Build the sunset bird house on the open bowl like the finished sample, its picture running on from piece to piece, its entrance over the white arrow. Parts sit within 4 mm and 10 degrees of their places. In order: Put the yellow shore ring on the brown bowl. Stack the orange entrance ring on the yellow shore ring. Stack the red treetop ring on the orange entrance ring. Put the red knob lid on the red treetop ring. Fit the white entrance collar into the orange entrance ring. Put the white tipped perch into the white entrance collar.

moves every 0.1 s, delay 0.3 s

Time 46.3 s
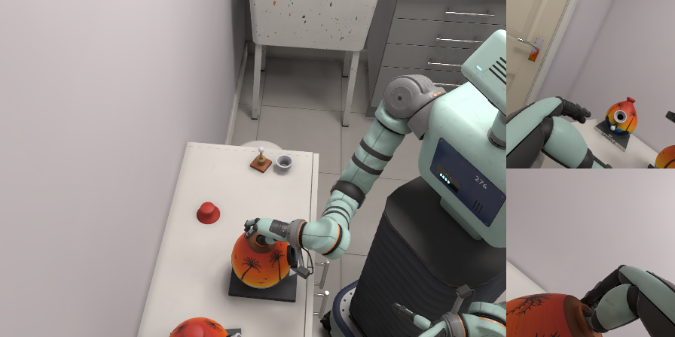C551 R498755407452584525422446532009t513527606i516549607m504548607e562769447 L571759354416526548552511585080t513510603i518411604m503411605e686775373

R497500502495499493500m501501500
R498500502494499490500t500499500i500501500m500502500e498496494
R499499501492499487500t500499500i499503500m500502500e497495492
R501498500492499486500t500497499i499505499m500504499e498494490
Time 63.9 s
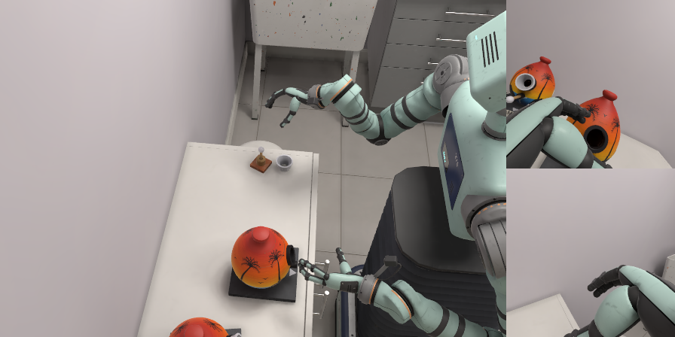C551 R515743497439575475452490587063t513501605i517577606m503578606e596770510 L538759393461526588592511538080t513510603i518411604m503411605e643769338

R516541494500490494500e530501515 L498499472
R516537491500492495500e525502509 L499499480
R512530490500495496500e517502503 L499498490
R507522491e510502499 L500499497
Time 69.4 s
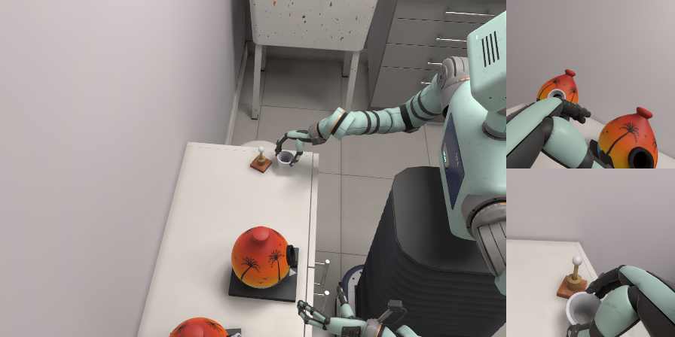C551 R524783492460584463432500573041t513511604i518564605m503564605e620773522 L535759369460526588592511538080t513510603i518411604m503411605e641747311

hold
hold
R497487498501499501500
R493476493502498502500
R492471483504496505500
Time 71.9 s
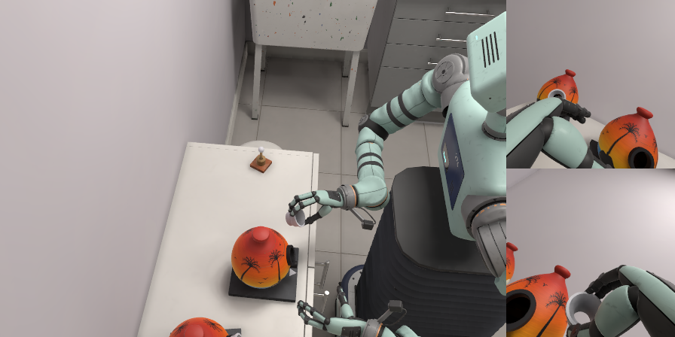C551 R527757420420551469445416503040t513511604i518564605m503564605e590768507 L535759369460526588592511538080t513510603i518411604m503411605e641747311

R513512470505494508500
R507513482503496504500
R500512494
R498507500
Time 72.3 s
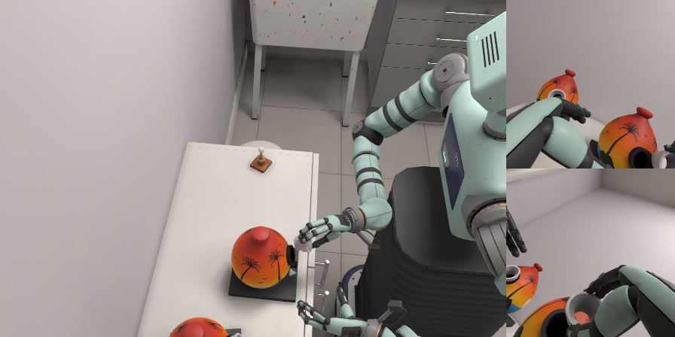C551 R532760404416542465461409486040t513511604i518564605m503564605e584766499 L535759369460526588592511538080t513510603i518411604m503411605e642747311

R499501501500500500500
hold
hold
hold
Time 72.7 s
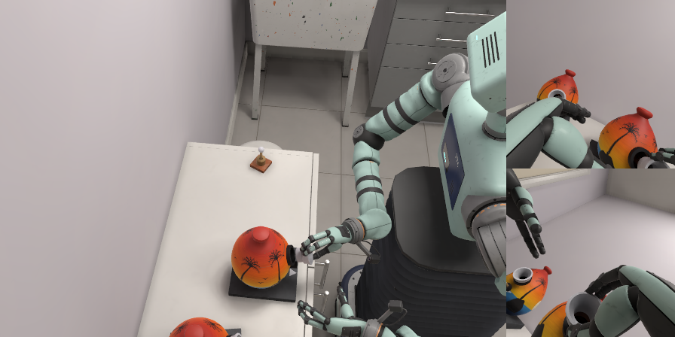C551 R532765401416540463463408484040t513511604i518564605m503564605e584766495 L535759369460526588592511538080t513510603i518411604m503411605e642747312

hold
R501498501500500501500
R499498501500500502500
R496499501500500502500
R495499501500499502500
R496499501
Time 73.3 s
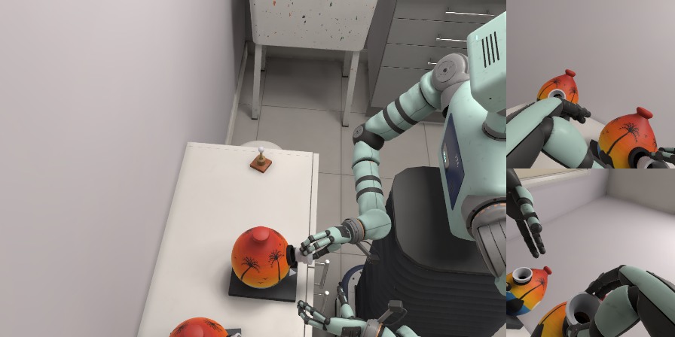C551 R532765400416540464464408483040t513511604i518564605m503564605e584766495 L535759369460526588592511538080t513510603i518411604m503411605e642747311

R496500502
R495501502
R496500501e496497498
R496500501e496497498
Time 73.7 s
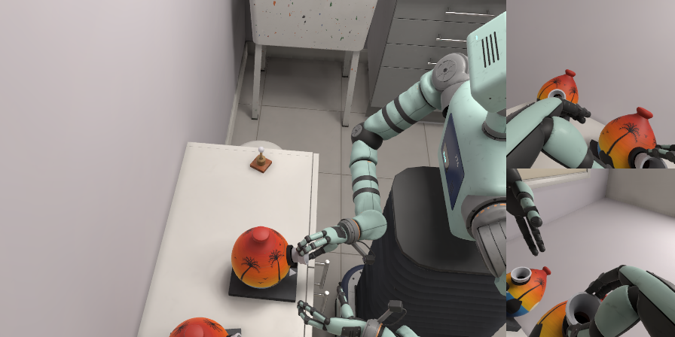C551 R529765401415538463466407483040t513511604i518564605m503564605e583765495 L535759369460526588592511538080t513510603i518411604m503411605e641747311

R496501501e497498499
R496500501
R496500501i498486497m501491497
hold
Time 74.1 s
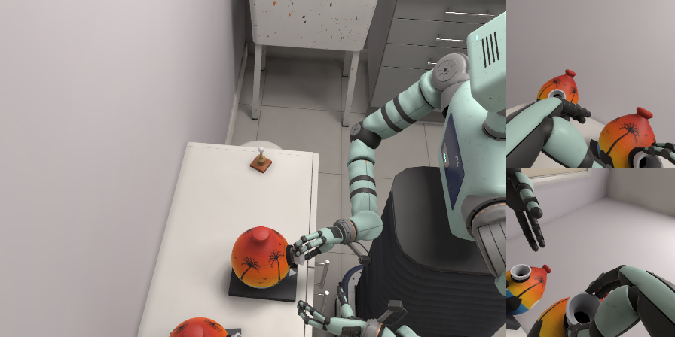C551 R527766401415538463466407483040t513511604i518564605m503564605e581764495 L535759369460526588592511538080t513510603i518411604m503411605e642747311

R500499501
hold
hold
hold
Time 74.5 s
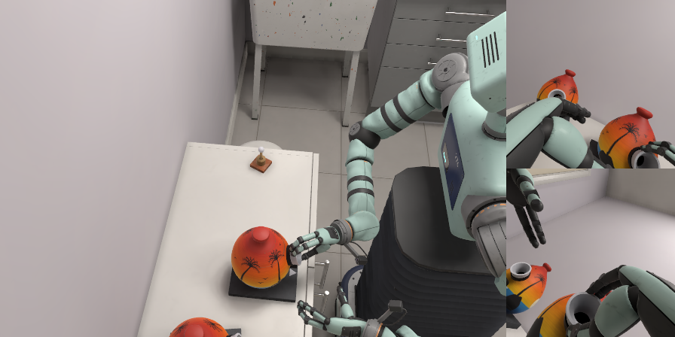C551 R525767401415538463466407483040t513511604i517564605m503564605e581764495 L535759369460526588592511538080t513510603i518411604m503411605e642747311

Rt501520496i500487498m501492498
Rt500510499i500494499m500496499
Rt500499500i499500500m499500500
Ri500501500m500501500
Rt500499500i500502500m500502500
Rt500499500i500502500m501502500
Rt500497500i500503500m500503500
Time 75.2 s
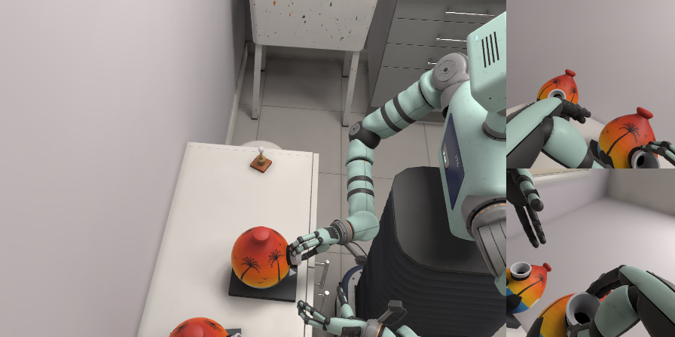C551 R525767401415538463466407483042t513510604i517565605m503564605e581764495 L535759369460526588592511538080t513510603i518411604m503411605e641747311

R501498501t500492500i500508500m500509500
Rt500494500i501508500
Rt499497500
Rm500503500
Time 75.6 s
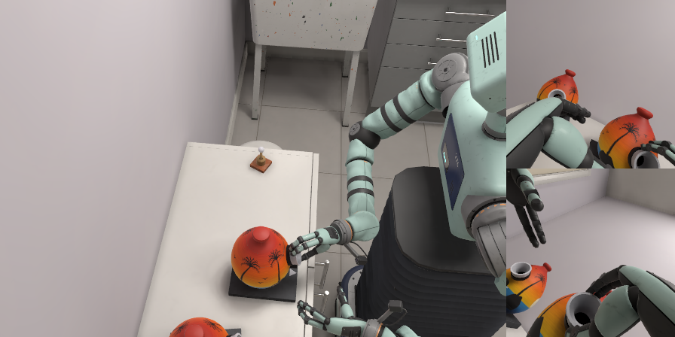C551 R525767401415538463466407483047t513508604i516568605m504567605e581764495 L535759369460526588592511538080t513510603i518411604m503411605e642747311

hold
hold
R502497502
R504495503
R507492504
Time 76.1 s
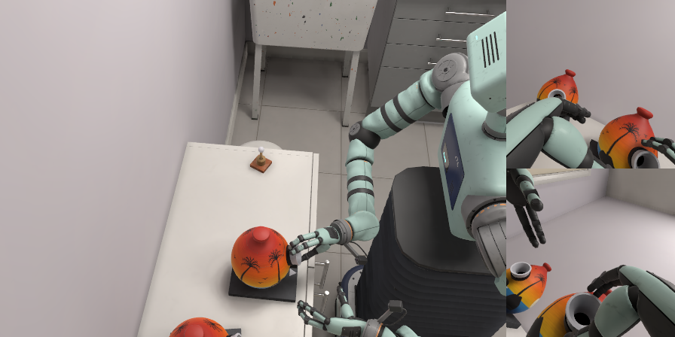C551 R525767401415538463466407483060t513503605i517575605m503575605e581764495 L535759369460526588592511538080t513510603i518411604m503411605e642747311

R509489504
R511488505
R512487506
R510490505
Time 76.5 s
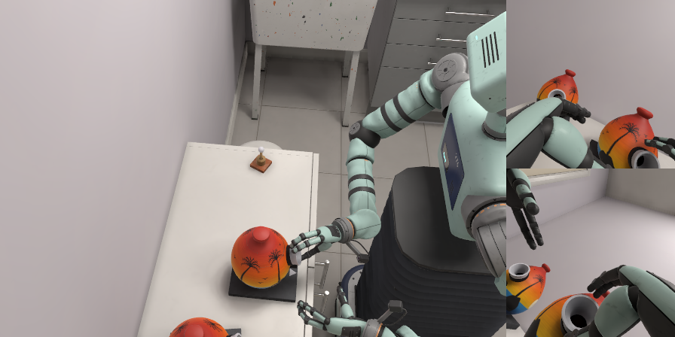C551 R527765402415538463466408483060t513503605i517575605m503575605e581764496 L535759369460526588592511538080t513510603i518411604m503411605e642747311

R505495503
hold
hold
hold
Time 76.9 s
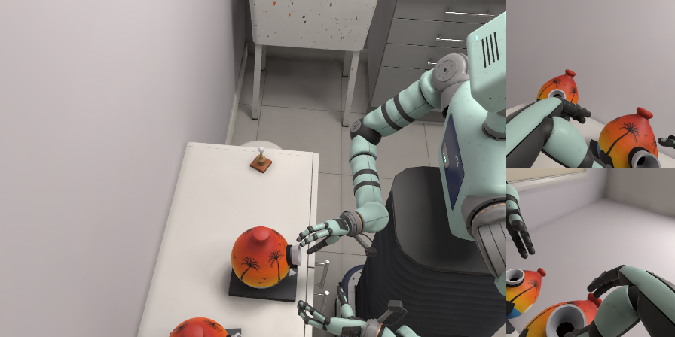C551 R531761404415538463466408483060t513503605i517575605m503575605e582765499 L535759369460526588592511538080t513510603i518411604m503411605e642747311

Rt500499500i499503500m500494499
Rt500494500i498507500m500481492
Rt500490499i496511499m501465474
Rt500489499i496511499m502468462
Rt500492499m502481467
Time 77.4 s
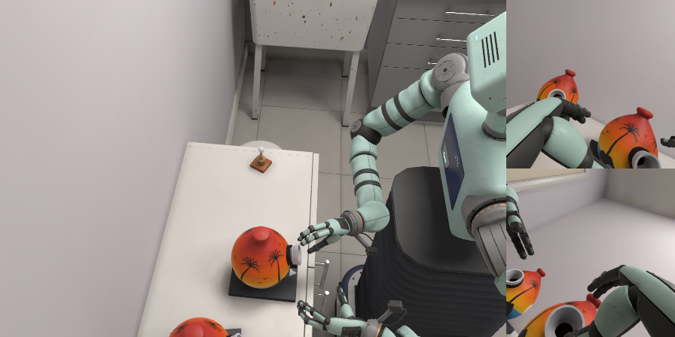C551 R531761404415538463466407483060t512502605i517577605m503572604e582765499 L535759369460526588592511538080t513510603i518411604m503411605e641747311

hold
Rm500499493
hold
R502497503t500503501i500492501
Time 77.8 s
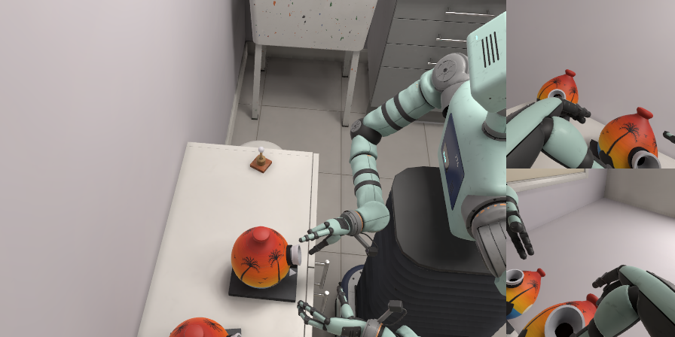C551 R531761404415538463466407483060t512490604i513589604m505537567e582765499 L535759369460526588592511538080t513510603i518411604m503411605e641747311

R505490512499501499500t500508501i500486494e500499510
R507486523497502498500t500510497i500484489e503499519
R504491534493504494500t500512492i500488487e512503525
R499499541490506491500t500511488i500490492e519506527
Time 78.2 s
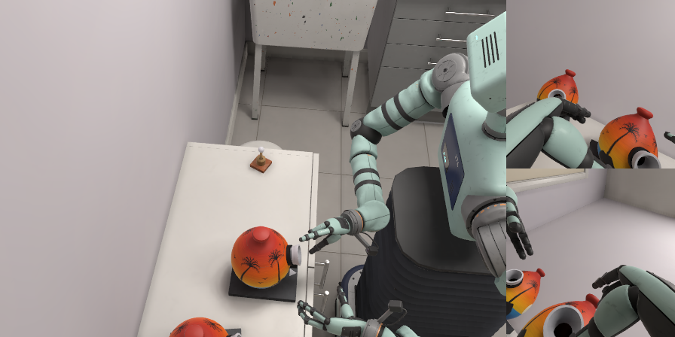C551 R532760405415538463466408483057t512491604i513585605m505537563e582765499 L535759369460526588592511538080t513510603i518411604m503411605e641747311

R496503541488507490500t501510489i501489497e522507524
R495505538487507489500t501512492i501490499e523507520
R495506537486508489500t501511496i501495499e523507518
R494507537486508490500t501509499i501495500e523506517
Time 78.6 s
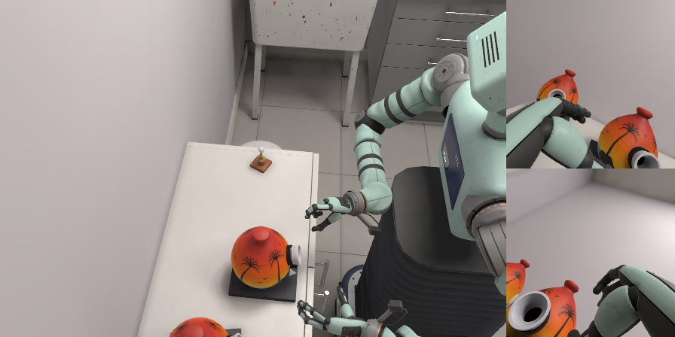C551 R533758420417543464456410496033t513506596i513567592m505537563e587766510 L536759369460526588592511538080t513510603i518411604m503411605e641747311

R494507537486508491500t500503499e523504517
R494507537486508491500t500501500e522503516
R494507537485508491500t500501500e521502515
R493507536485507491500t501503500
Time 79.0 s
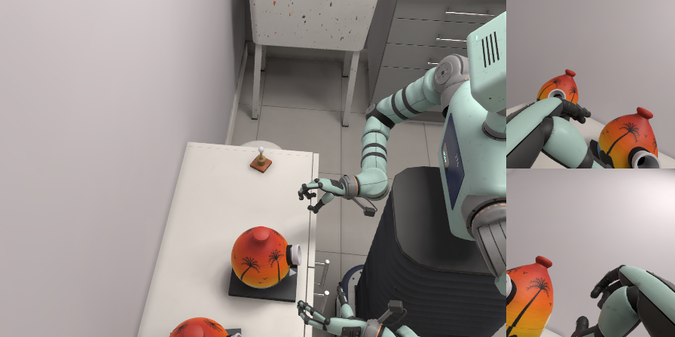C551 R530761436420548463443420520017t514518591i514559591m505537563e597768518 L535759369460526588592511538080t513510603i518411604m503411605e641747311

R493507536485507491500t500501499i500498499
R493507536485508492500t500507498i501492497m500500498e519499512
R493508536485508493500t500502499i500498499m501500500e516498511
R492508535484508493500t501506498i501495498m500500498e516498511
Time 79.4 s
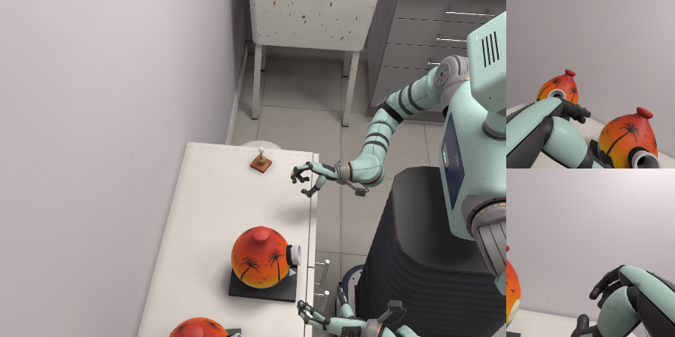C551 R527765452423550460436436543014t514520591i515557592m505537563e607769525 L535759369460526588592511538080t513510603i518411604m503411605e641747311

R491508535484508493500t500499501i499504501m500500501e515497510
R491508535484508494500e513496509
R491508535484508494500e515499506
R491508535484507494500i500502501e520505499
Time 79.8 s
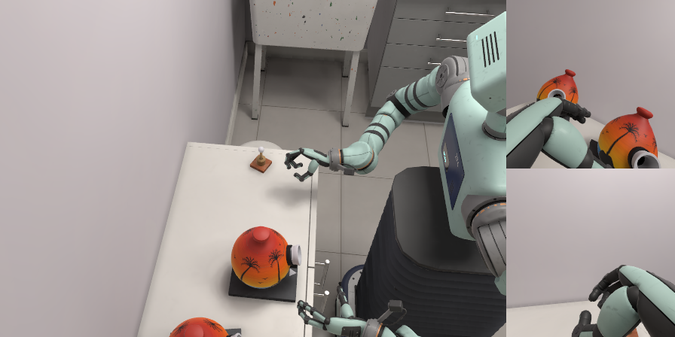C551 R524769467424548456436456563007t514524589i515552590m505537561e615768531 L535759369460526588592511538080t513510603i518411604m503411605e641747311

R490509535484507495500e521509493
R489509535484508496500e519510489
R488510536485507497500e512506492
R485511533488506497500e505504494
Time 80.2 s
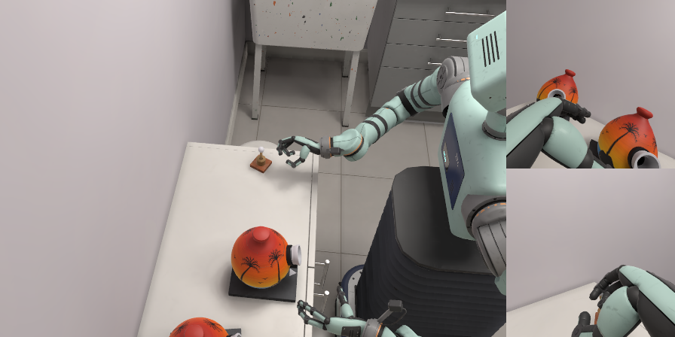C551 R520773483423544453441480578011t514522590i514556591m505537562e622767533 L535759369460526588592511538080t513510603i518411604m503411605e641747311

R482511520493504498500e496506490
R483510507
R490505501
hold
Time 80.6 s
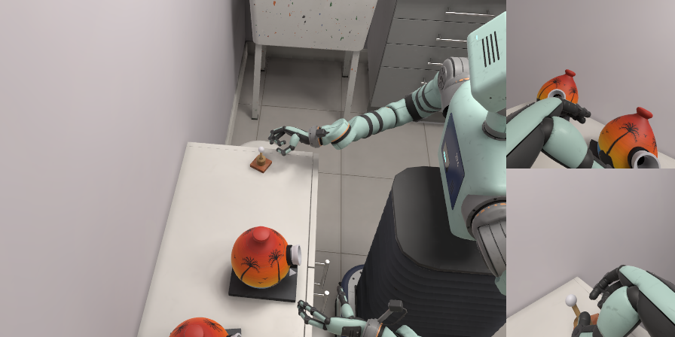C551 R513778497421537452448499585012t514522590i515556591m505537562e627770530 L536759369460526588592511538080t513510603i518411604m503411605e641747311

hold
hold
hold
R495502496
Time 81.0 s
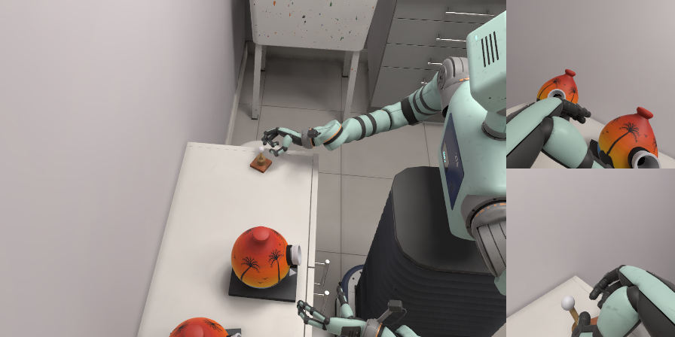C551 R509781498420537452449500586012t514522590i515556591m505537562e624771528 L535759369460526588592511538080t513510603i518411604m503411605e641747311

R490504493
R489503493
R491503494
R494502495
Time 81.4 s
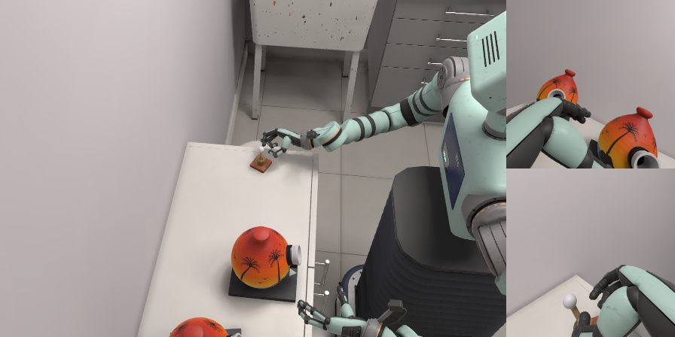C551 R508782497420537452449500586012t514522590i515556591m505537562e623771527 L536759369460526588592511538080t513510603i518411604m503411605e641747311

R496501496
R498500498
hold
hold
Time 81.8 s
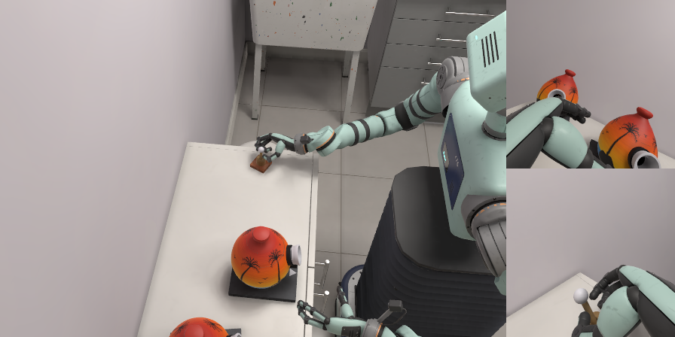C551 R504783495420537452449500586012t514522590i515556591m505537562e619773524 L535759369460526588592511538080t513510603i518411604m503411605e641747311

Rt500502500i500497500
Rt500505500i500495500
hold
Ri500495500
Ri501495500
Ri501495500
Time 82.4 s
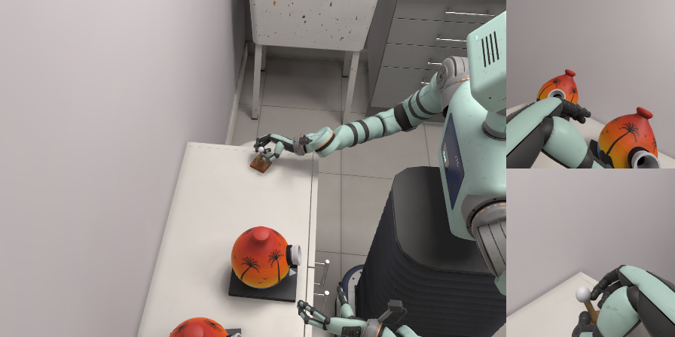C551 R503784494420537452449500586009t514524590i515554592m505537562e618773523 L535759369460526588592511538080t513510603i518411604m503411605e641747311

Rt501502500i501495500
Rt500502500i500495500
Rt500503500i500495500
Rt500500499i500499499
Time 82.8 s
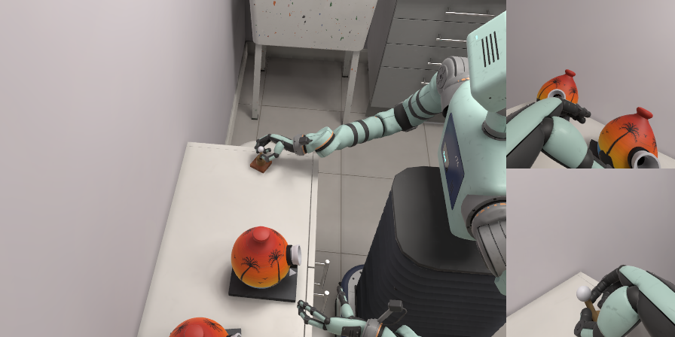C551 R503784494420537452449500586003t514527590i515549592m505537562e618773523 L535759369460526588592511538080t513510603i518411604m503411605e641747311

Rt501502499i501498498m500500499
Rt501504498i501496497m500500497
hold
R500495501t500505498m500500497
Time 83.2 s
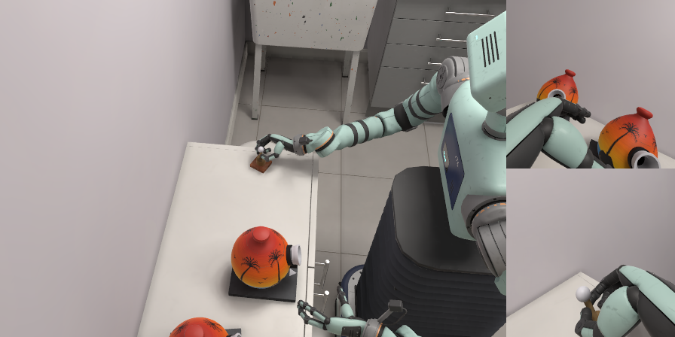C551 R503784494420537452449500586000t514528591i516545593m505537562e618773523 L535759369460526588592511538080t513510603i518411604m503411605e641747311

R501490501i500496498m500500497
R501488500
R501489500i501496498m500500497
R501488500i501496498
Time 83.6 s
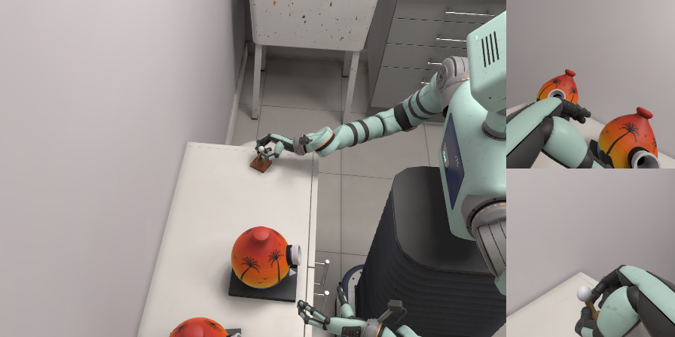C551 R503783494420537452449500586000t515529590i516545591m505537559e618773523 L535759369460526588592511538080t513510603i518411604m503411605e641747311

R501488500i500497499m500500498e496496506
R501488501t500501500i500498500m500500498e496496506
R501490501t500500501i500499501m500501499
R501493500t500501500i500499500m500500501
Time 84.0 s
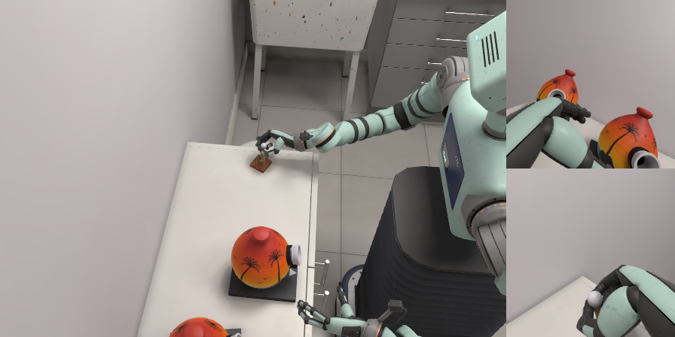C551 R503778494420537452449500586000t515532589i516542590m505537556e617772524 L535759369460526588592511538080t513510603i518411604m503411605e641747311

Rt500502500
Ri500498499m500500502
hold
R500499501
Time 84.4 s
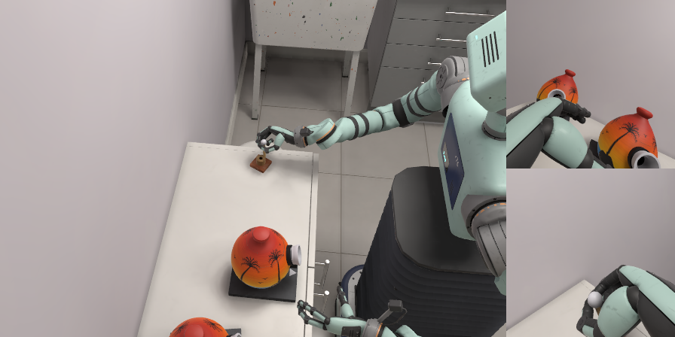C551 R503775494420537452449500586000t514532590i516542591m505537555e616771526 L535759369460526588592511538080t513510603i518411604m503411605e641747311

R498499500m500500501
R495499499
R494500498
R495501498
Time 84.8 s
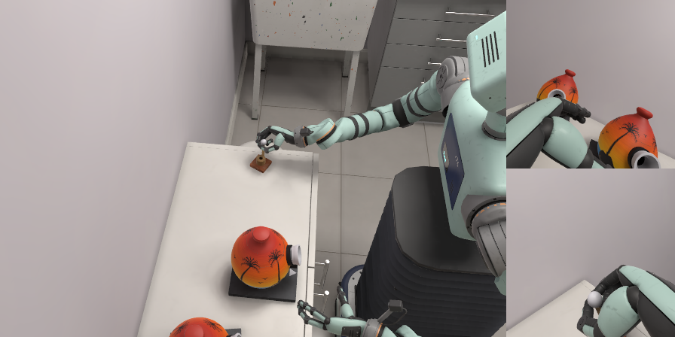C551 R503775494420537452449500586000t514532590i516542591m505537556e616771526 L535759369460526588592511538080t513510603i518411604m503411605e641747311

R497500499
hold
hold
hold
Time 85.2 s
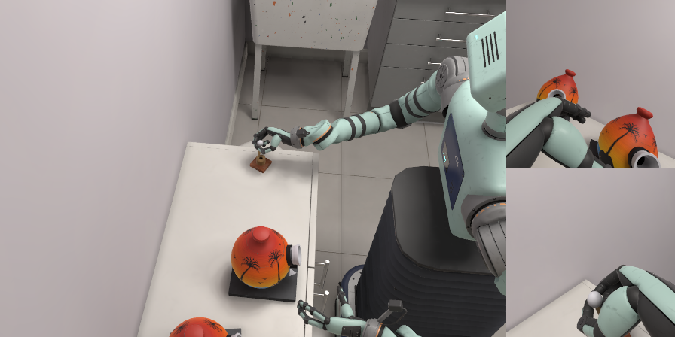C551 R501775493420537452449500586000t514532590i516542591m505537557e614771524 L535759369460526588592511538080t513510603i518411604m503411605e641747311

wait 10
R503499500
R504499499
R505499499
R505499499
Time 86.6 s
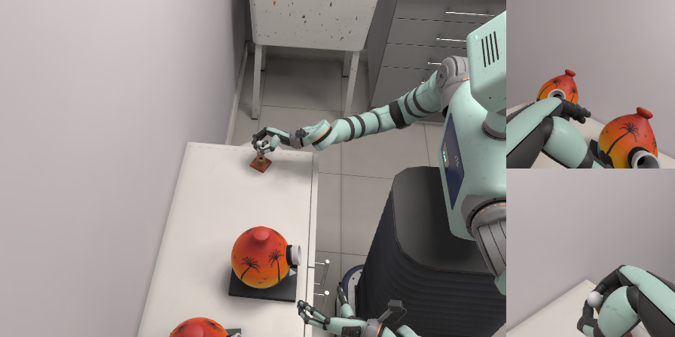C551 R500775493420537452449500586000t514532590i516542591m505537557e614771524 L535759369460526588592511538080t513510603i518411604m503411605e641747311

R505499499
R504499499
hold
hold
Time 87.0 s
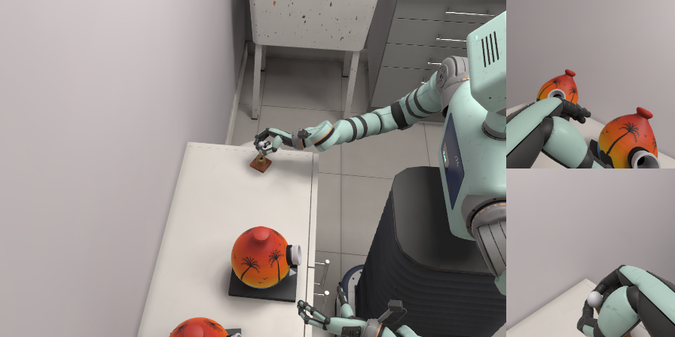C551 R502776493420537452449500586000t514532590i516542591m505537557e615772524 L535759369460526588592511538080t513510603i518411604m503411605e641747311

hold
R500500501
R500503501
R500504500
R500505500
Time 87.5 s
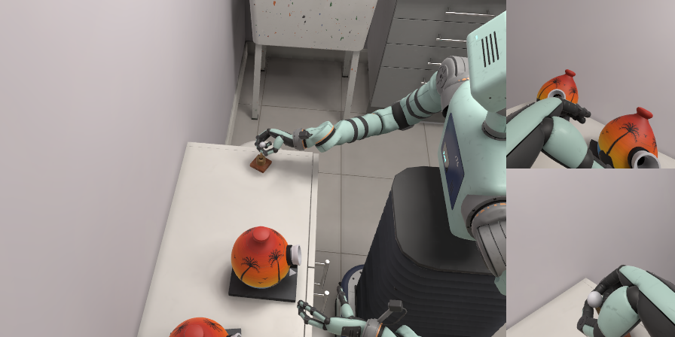C551 R503776492420537452449500586000t514532590i516542591m505537557e616772524 L535759369460526588592511538080t513510603i518411604m503411605e641747311

R500506501
R499506501
R499506500t501503499i501497498e498499501
R500503500m500500499e499498502
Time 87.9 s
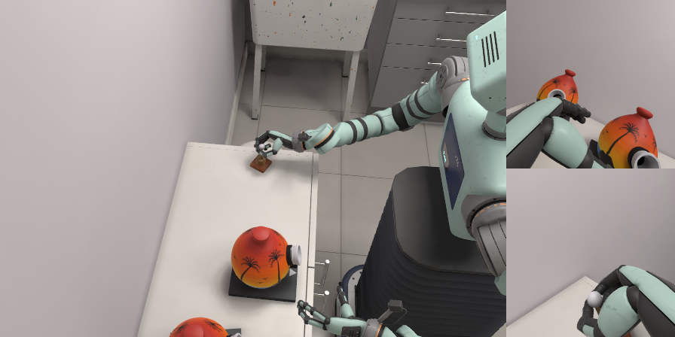C551 R502778493420537452449500586000t514532590i516542591m505537557e616772523 L535759369460526588592511538080t513510603i518411604m503411605e641747311

Ri500498499e500499501
Rt500502500
hold
Rm500500501
